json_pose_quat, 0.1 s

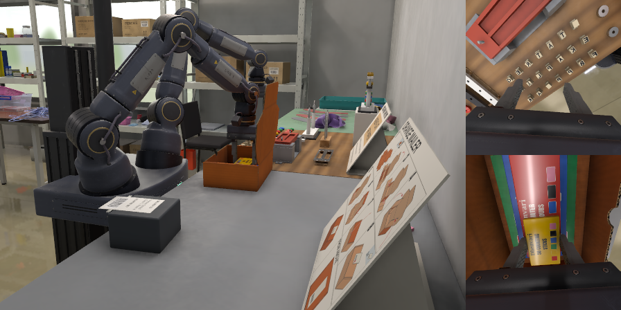R 361 177 867, 0 0 -100, -100 -5 0, 54. L 311 505 972, 0 0 -100, -71 -71 0, 70. Base. Camera 720 -1048 1195, -30 92 -24, 95 31 1
{"right": {"position": [0.361, 0.177, 0.867], "rotation": [0.000, 0.724, -0.689, 0.000], "gripper": 0.054}, "left": {"position": [0.311, 0.505, 0.972], "rotation": [0.002, -0.924, 0.382, 0.000], "gripper": 0.070}, "base": [0.000, 0.000, 0.000]}

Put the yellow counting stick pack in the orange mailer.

{"right": {"gripper": 0.067}}
